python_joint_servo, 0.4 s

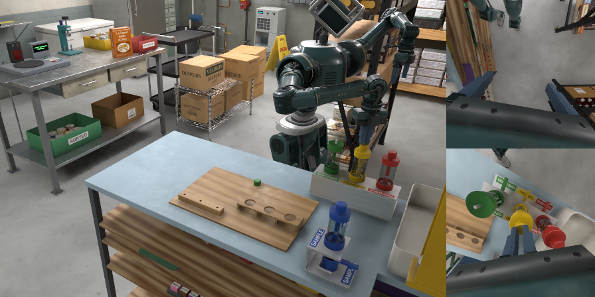R joints 87 61 -73 104 92 -104 79, 445 -310 262, 1 0 -100, 59 81 0, 10. L joints -15 124 40 129 -51 85 -126, 304 246 351, 0 0 -100, -1 100 0, 110. Torso joints 483. Base. Camera 963 -1516 861, -64 61 -47, 69 73 1
right.servo_j([1.522, 1.073, -1.279, 1.817, 1.598, -1.811, 1.373])
right.gripper.move(0.010)
left.servo_j([-0.258, 2.167, 0.701, 2.246, -0.895, 1.479, -2.198])
left.gripper.move(0.110)
torso.move(0.483)
base.move(0.000, 0.000, 0.000)

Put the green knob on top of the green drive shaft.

right.servo_j([1.545, 1.251, -1.219, 1.961, 1.678, -1.875, 1.344])
right.gripper.move(0.040)
